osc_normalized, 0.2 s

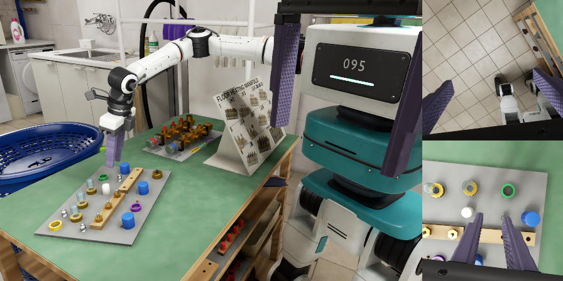R 540 -483 901, 17 -18 -97, -71 -71 1, 31. L 474 182 1207, 0 0 -100, 0 -100 0, 128. Base. Camera 737 354 1328, -51 -76 -41, -83 55 1

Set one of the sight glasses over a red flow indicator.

[0.242, 0.181, -0.015, -0.022, -0.039, 0.132, 0.52, 0.000, 0.000, 0.000, 0.000, 0.000, 0.000, -1.00, 0.000, 0.000, 0.000]
